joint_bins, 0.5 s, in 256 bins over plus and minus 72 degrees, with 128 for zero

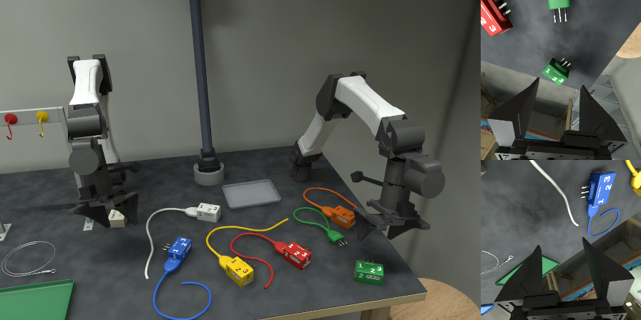R joints 3 -12 119 50 84 29, 332 -245 110, 37 13 -92, 37 89 27, 75. L joints -8 33 67 68 80 -5, 482 335 98, 23 -14 -96, -2 99 -15, 75. Camera 1129 -90 704, -86 15 -49, 18 98 -1

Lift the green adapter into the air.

128 128 128 128 128 128 255 137 141 112 134 129 89 255
